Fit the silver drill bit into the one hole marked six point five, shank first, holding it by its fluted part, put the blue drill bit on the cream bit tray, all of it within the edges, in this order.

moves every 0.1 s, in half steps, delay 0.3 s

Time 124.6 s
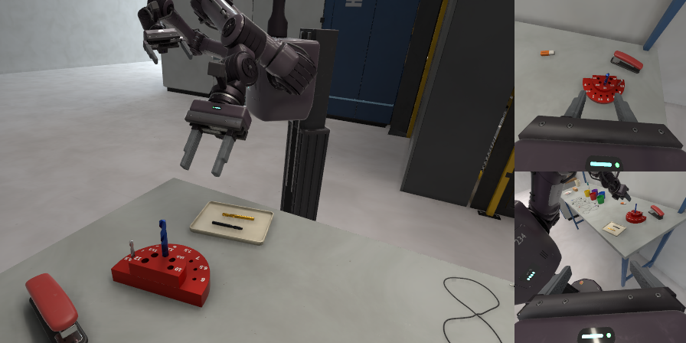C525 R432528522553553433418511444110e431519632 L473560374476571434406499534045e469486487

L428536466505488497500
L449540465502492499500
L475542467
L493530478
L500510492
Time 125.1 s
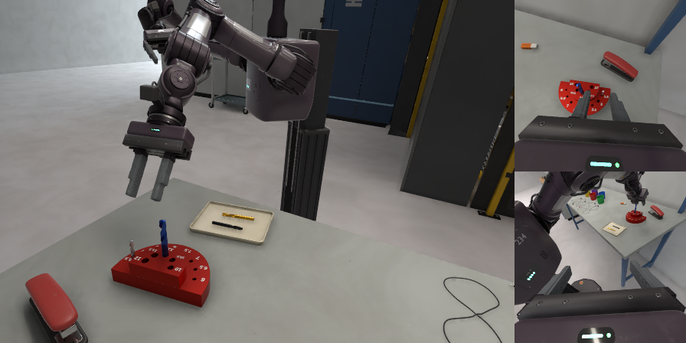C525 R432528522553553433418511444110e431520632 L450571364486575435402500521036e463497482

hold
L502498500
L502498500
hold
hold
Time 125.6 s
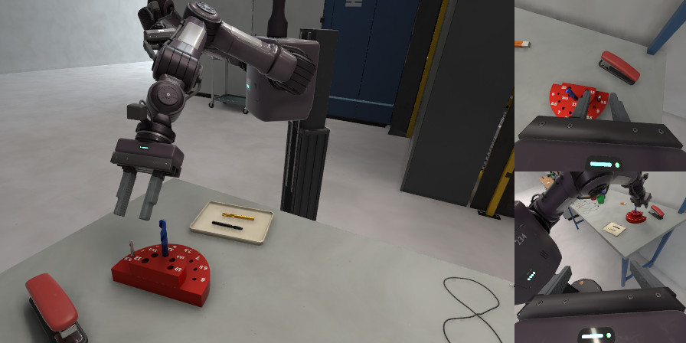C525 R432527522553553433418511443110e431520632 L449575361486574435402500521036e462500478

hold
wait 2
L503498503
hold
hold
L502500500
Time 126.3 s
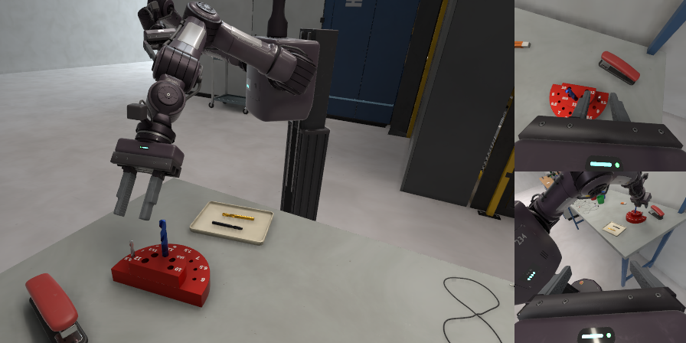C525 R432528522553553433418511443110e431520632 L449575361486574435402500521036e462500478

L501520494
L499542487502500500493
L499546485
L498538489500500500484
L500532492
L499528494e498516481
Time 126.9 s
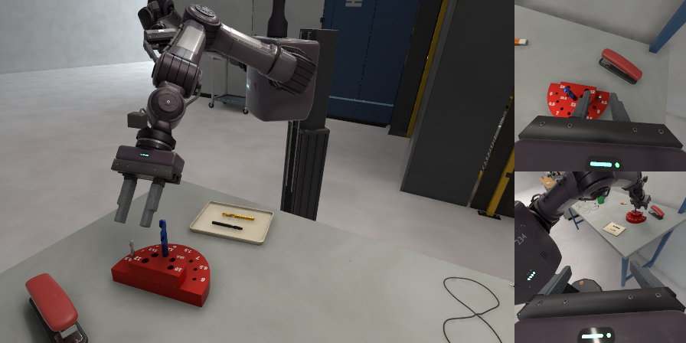C525 R432527522553553433418511443110e431520632 L449580360486575435402500521036e462502476

L501516496
hold
hold
L501498502500500500480
hold
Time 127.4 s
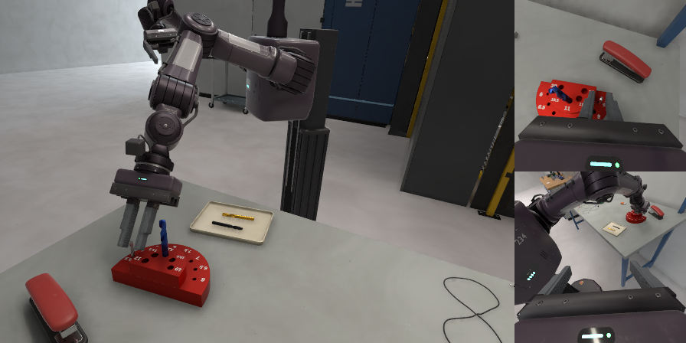C525 R432527522553553433418511444110e431520632 L448589357486575435402500521020e461507472

hold
hold
hold
hold
hold
hold
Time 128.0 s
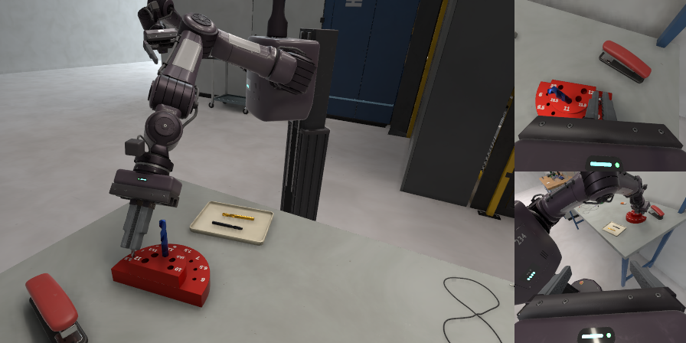C525 R432528522553553433418511444110e431520632 L448589357486575435402500521006e461507472

L502476500
L504454501
L509446506
L517450514
L539462532
L561476544
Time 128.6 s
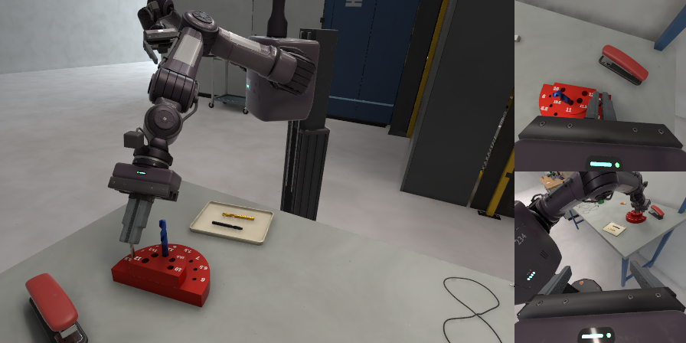C525 R432528522553553433418511443110e431520632 L448584357486575435402500521005e462504472

L579488530
L588496503e511484482
L580504468
L565510446
L542516453
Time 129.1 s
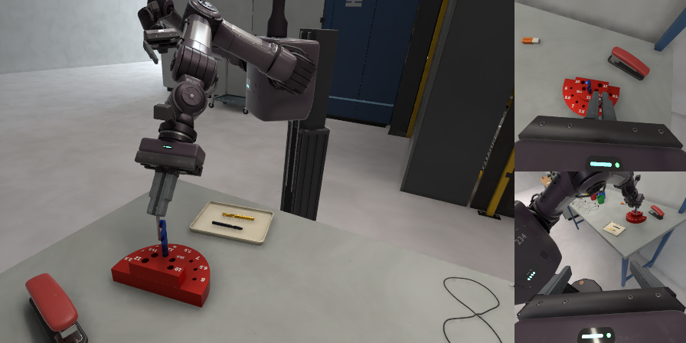C525 R432528522553553433418511443110e431520632 L461576364486575435402500521005e463498480

L524518471
L511520490
L506522501
L501514502
L501504502
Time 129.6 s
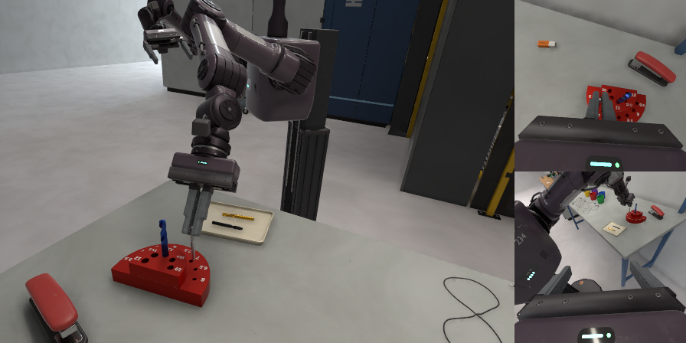C525 R432528521553553434418511444110e431520632 L475579354486575435402500521005e466498466

hold
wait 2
L501500502
L501502502
L501504502
L502504500
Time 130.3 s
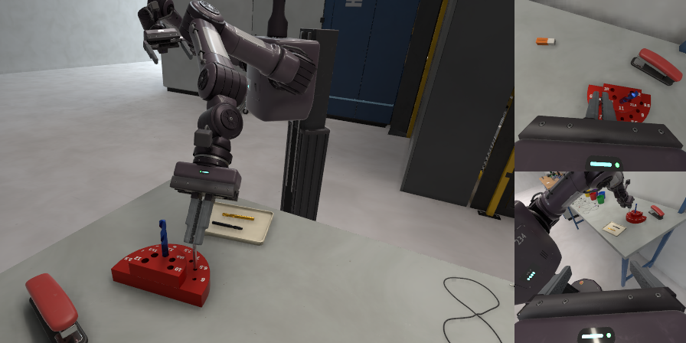C525 R432527522553553433418511443110e431519632 L476582354486575435402500521005e466500465

L502504500
L501504502
L501502502
hold
hold
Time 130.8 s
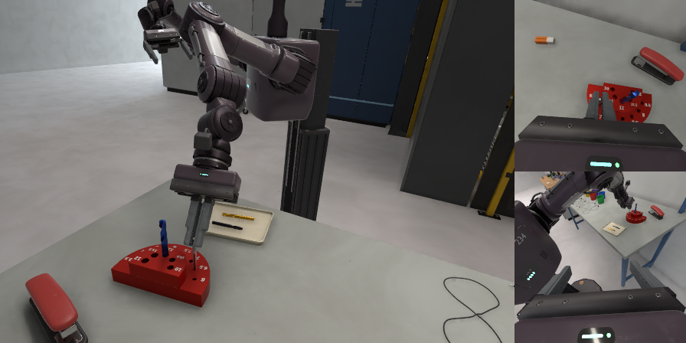C525 R432527522553553433418511444110e431519632 L476584354486575435402500521005e465501465

L501504502
L501510502
L501512502
L501512502
L501512502
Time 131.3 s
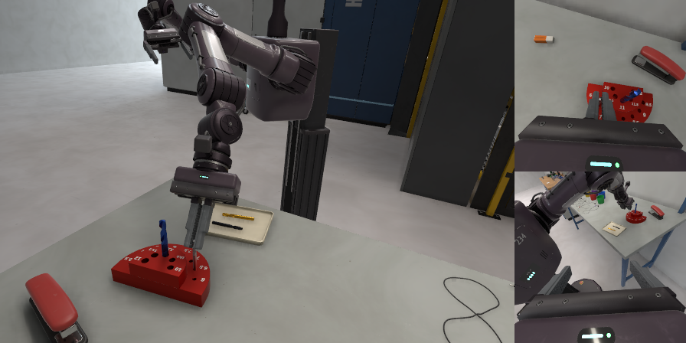C525 R432527522553553433418511443110e431519632 L476586354486575435402500521005e465502464

L501512502
hold
hold
L502500500500500500515
hold
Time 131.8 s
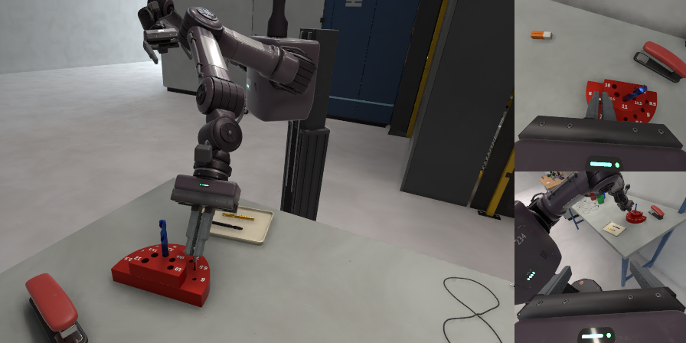C525 R432527522553553433418511443110e431519632 L476589354486575435402500521005e464504464

hold
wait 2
L502498500
L501494502
L501478502
L501462504
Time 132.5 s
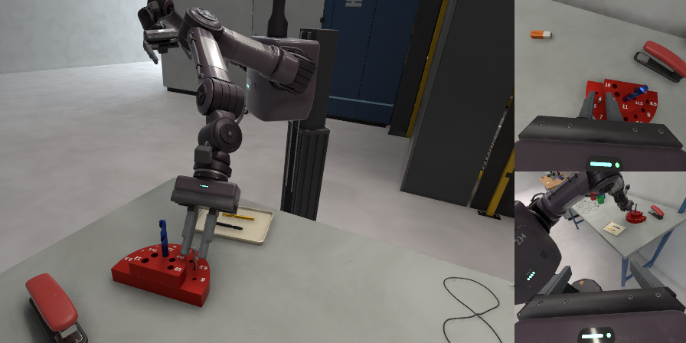C525 R432528522553553433418511444110e431520632 L476589354486575435402500521020e464504463

L500458510500502500500
L495460521498504500505
L480466538493506502500e495480546
L467474552491510504516
L459478540491510502500
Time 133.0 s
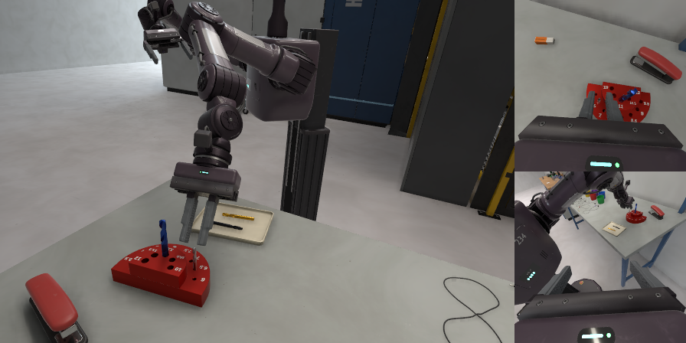C525 R432527522553553433418511443110e431519632 L475581356485574435403500523020e465500468

L461480517494508501500
L476488505
L492496500
hold
hold
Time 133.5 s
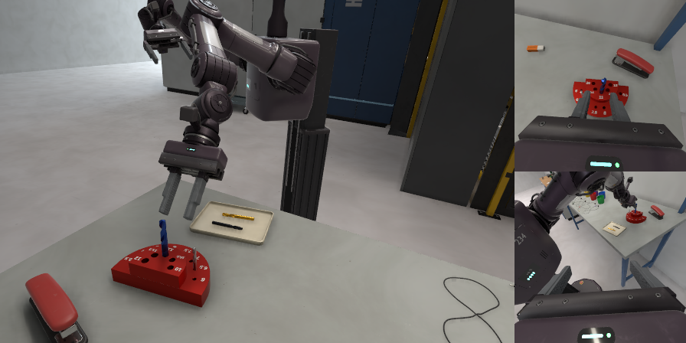C525 R432528522553553433418511443110e431519632 L466576364479570431404500529036e463498479

hold
hold
L498510489
L495520478498500501494
L494522476
L495518478500500500488
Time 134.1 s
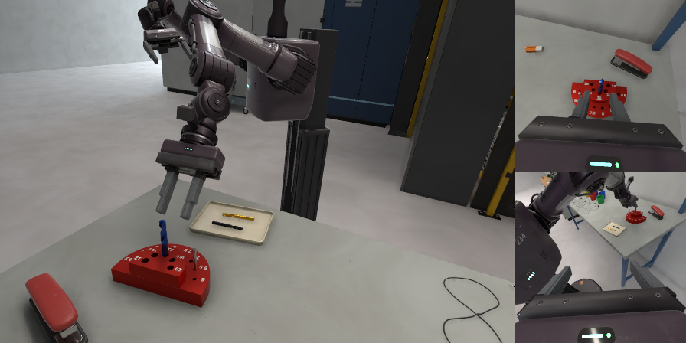C525 R432527522553553433418511443110e431519632 L465576364479570432404500529036e463498479

L498516483
L499514487
L499508494
L499500498
hold
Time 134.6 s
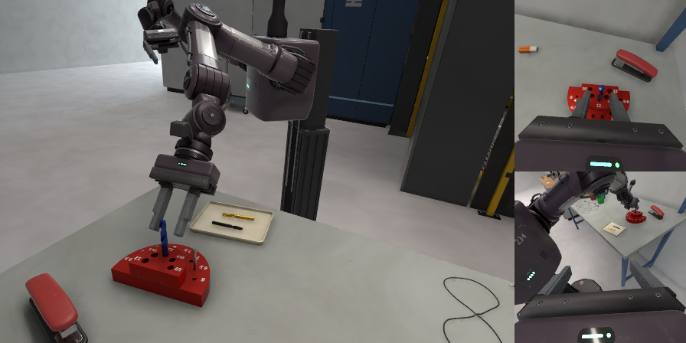C525 R432528522553553433418511444110e431519632 L464582357479570431404500529024e462502472

L503498503500500502476
L503498503
hold
hold
hold
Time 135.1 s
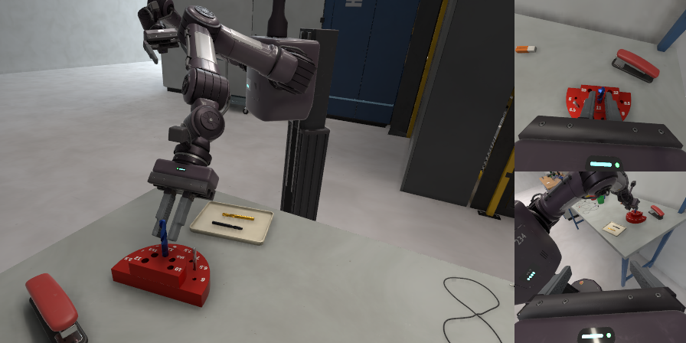C525 R432528522553553433418511444110e431519632 L463582357479569431404500530010e462503471

hold
L502484500
L502468500
L501460502
L501462502500498500500
L505470505508494502500
L508476510515488508500
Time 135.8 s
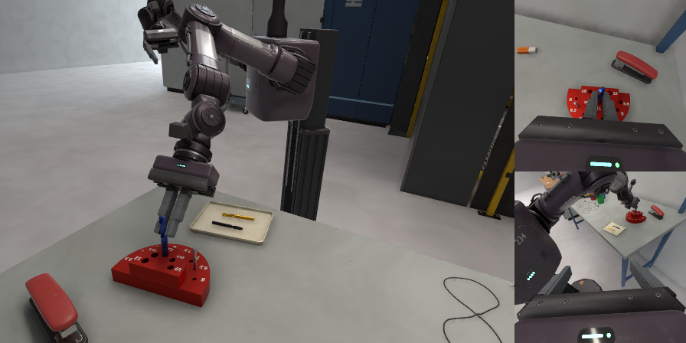C525 R432528522553553433418511443110e431519632 L463578357478569431404499529009e463500472

L522482520520484511500
L530486528526482512500e527458490
L532494530528480513500e529460484
L526502527525480514500
L521506524525480514500
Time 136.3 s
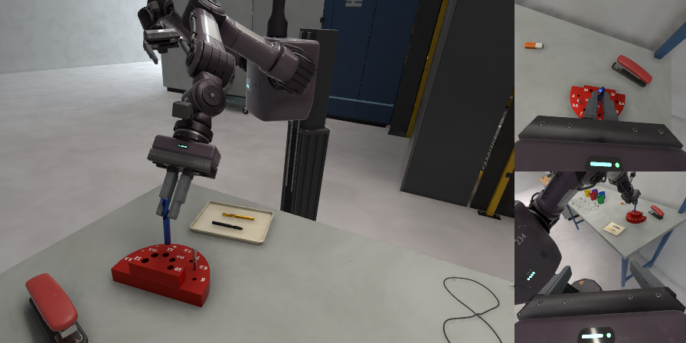C525 R432528522553553433418511443110e431520632 L466572360481576438402491519009e468492472

L519508523528480513500
L519506523528480513500
L521506524526480512500
L523508524526480512500
L522508526526480512500
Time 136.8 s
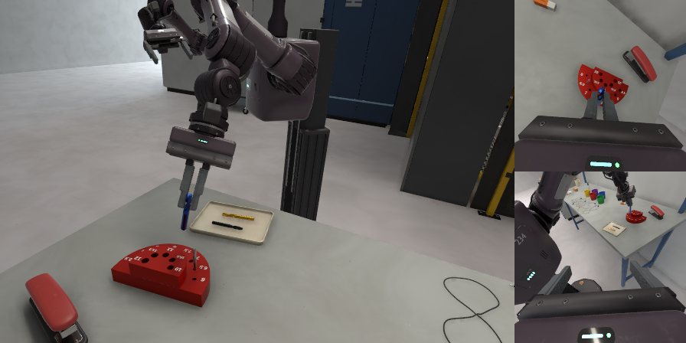C525 R432528522553553433418511444110e431520632 L472573366480587456403476496009e475484465

L524508528525480514500
L526508529525480514500
L526508529526480512500
L525510531526480512500
L525510531528480513500
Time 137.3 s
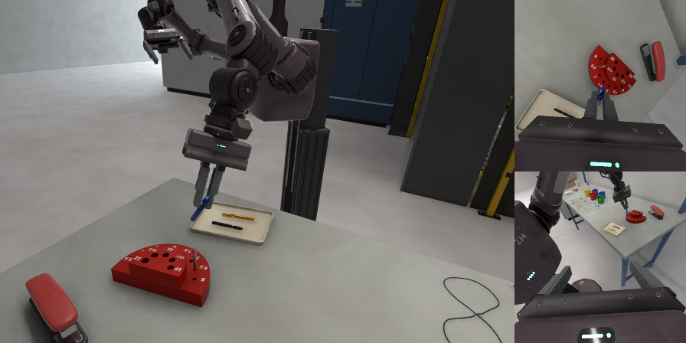C525 R432528522553553433418511443110e431520632 L478576373476593474410468471009e484479458

L527508531528480513500
L526508529525480514500
L524508528525480514500
L524508528526480512500
L522508526526480512500
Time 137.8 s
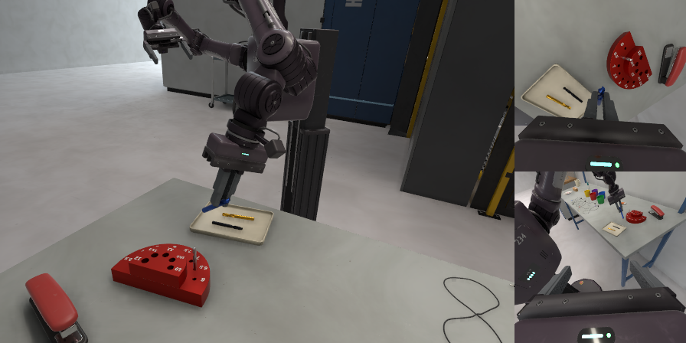C525 R432528522553553433418511443110e431520632 L485579380469594491421468448009e493477451

L519506525526480512500
L517506525526480512500
L517506523525480514500e555504468
L518508521525480514500e557508469
L521512526525482514500
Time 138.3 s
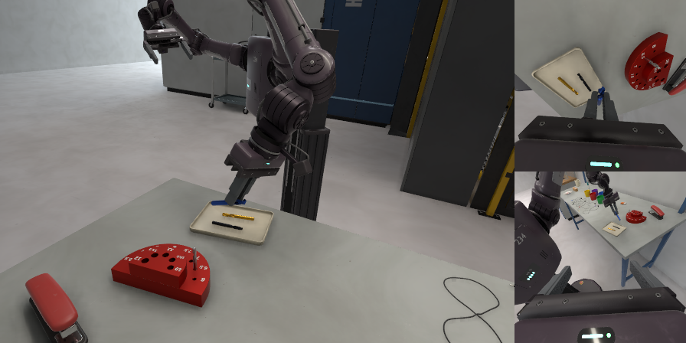C525 R432527522553553433418511443110e431519632 L491582388456589507438476425009e507476442

L524518528526482512500
L526532529526480512500
L522542526526480512500
L516540518522484512500
L510528511515488508500
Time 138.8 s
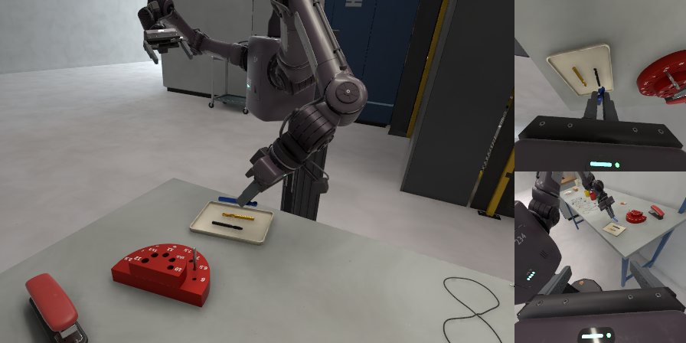C525 R432527522553553433418511444110e431520632 L495585393444581518454488412009e519479435

L504514507507494504500
hold
hold
hold
L500514502
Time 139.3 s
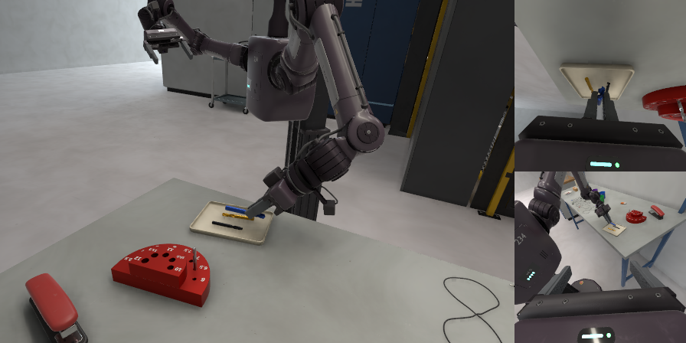C525 R432527522553553433418511443110e431519632 L499594397434572523467500406009e529487427

L500528502
L500526502
L500518502
L501514502
L501512502
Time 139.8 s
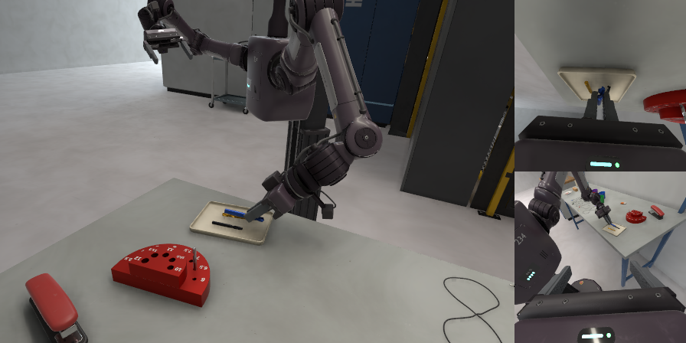C525 R432528522553553433418511444110e431519632 L499598397435572523466500406009e529490425

L501506502
hold
hold
L501498502500500500510
L501498502500500500509
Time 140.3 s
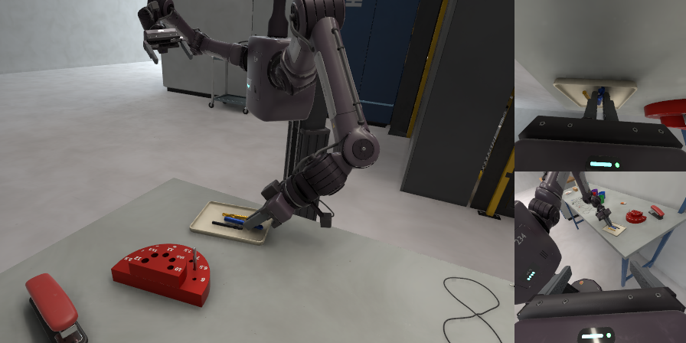C525 R432527522553553433418511444110e431519632 L498602397435572523466500406009e529491424

hold
hold
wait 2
L501496502
L506478501
L508456500500500500520
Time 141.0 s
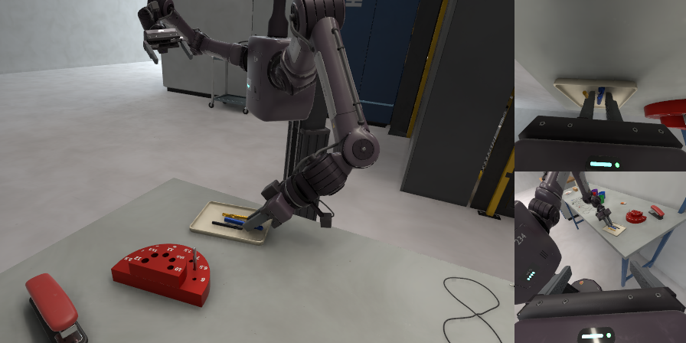C525 R432528522553553433418511444110e431519632 L498602397435572523466500406018e529491424

L515442499
L521436497500500500540
L529424493500500502540
L533414490500500502540
L533422492500500500540
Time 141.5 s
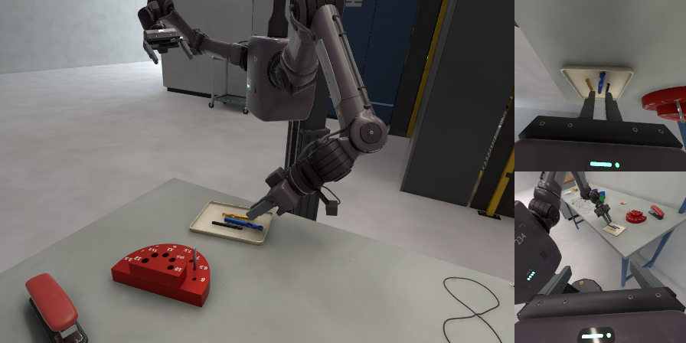C525 R432528522553553433418511443110e431519632 L501591396435572523467500406025e529485428

L526442494500500500540
L513468497500500500540
L504490501500500500527
hold
hold
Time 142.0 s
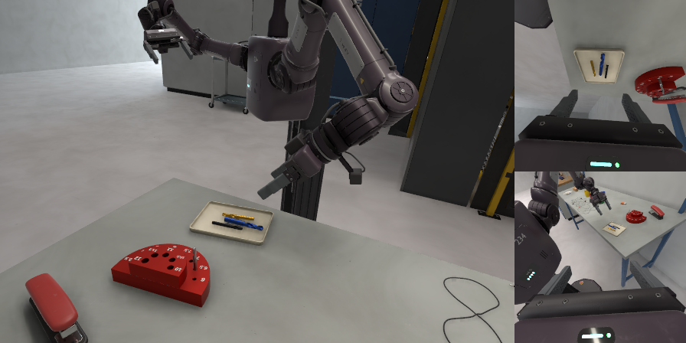C525 R432527522553553433418511443110e431519632 L508574394435572523467500406097e533478434

L501498502
hold
hold
hold
hold
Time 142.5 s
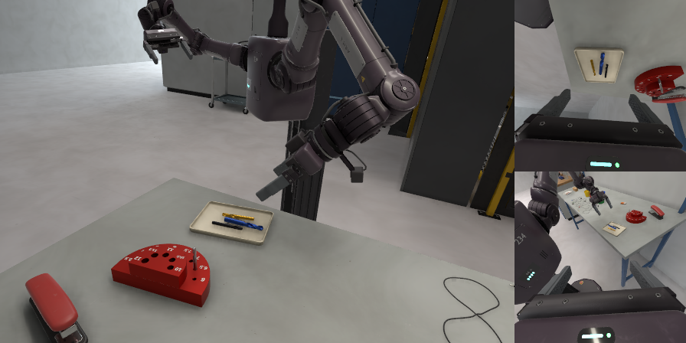C525 R432527522553553433418511443110e431519632 L508574394435572523467500406110e533478434

hold
hold
hold
hold
hold
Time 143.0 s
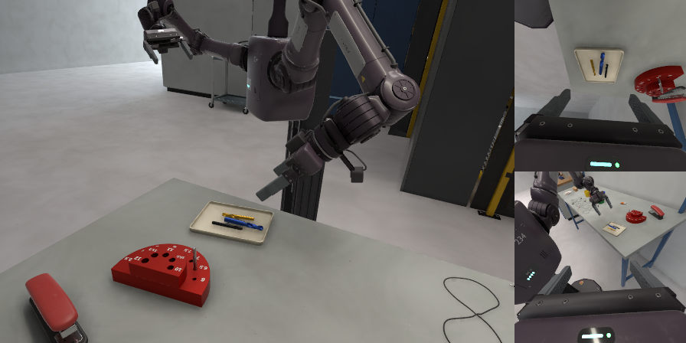C525 R432528522553553433418511444110e431519632 L508574394434572523467500406110e533478434

done
